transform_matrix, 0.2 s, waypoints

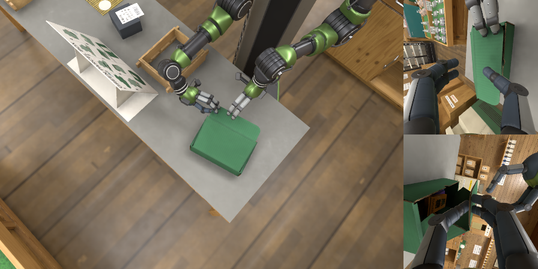R 422 -235 164, 34 93 -16, -21 24 95, 0, tips 0 -7 144, 12 8 146, -12 6 146. L 449 -163 228, 59 -44 -67, -54 40 -74, 44, tips 0 31 145, 12 -30 146, -12 -30 147. Base. Camera 831 -288 1167, -29 1 -96, -12 99 5
right matrix: -0.916 -0.210 0.341 0.422 0.291 0.238 0.927 -0.235 -0.276 0.948 -0.157 0.164; gripper: 0.000; thumb: 0.000 -0.007 0.144; index: 0.012 0.008 0.146; middle: -0.012 0.006 0.146
left matrix: -0.600 -0.538 0.592 0.449 -0.800 0.403 -0.444 -0.163 0.001 -0.740 -0.672 0.228; gripper: 0.044; thumb: 0.000 0.031 0.145; index: 0.012 -0.030 0.146; middle: -0.012 -0.030 0.147
base: 0.000 0.000 0.000

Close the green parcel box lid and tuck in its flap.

right matrix: -0.947 0.020 0.321 0.412 0.320 0.160 0.934 -0.231 -0.032 0.987 -0.158 0.174; thumb: 0.000 0.022 0.124; index: 0.012 -0.019 0.130; middle: -0.012 -0.012 0.137
left matrix: -0.601 -0.538 0.591 0.448 -0.800 0.403 -0.445 -0.163 0.001 -0.740 -0.672 0.229
